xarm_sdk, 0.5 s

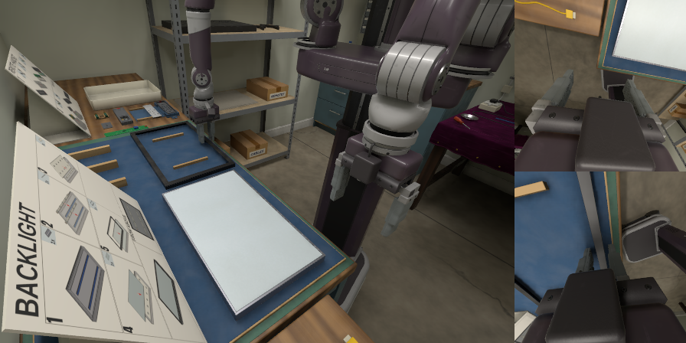R 277 -461 853, -1 0 -100, -97 26 1, 30. L 464 157 1012, 0 2 -100, -26 -97 -2, 94. Base. Camera 841 212 1306, -66 -50 -57, -63 78 5
right.set_servo_cartesian([277.4, -461.2, 853.5, 179.5, 0.0, -104.9])
right.set_gripper_position(272)
left.set_servo_cartesian([463.8, 157.1, 1011.6, -179.0, 0.0, -15.1])
left.set_gripper_position(850)
base.move(0.0, 0.0, 0.0)

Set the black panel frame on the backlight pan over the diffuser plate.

right.set_servo_cartesian([277.4, -462.0, 858.8, 179.4, 0.1, -105.0])
right.set_gripper_position(4)
left.set_servo_cartesian([464.1, 156.9, 1011.5, -179.0, 0.1, -15.1])
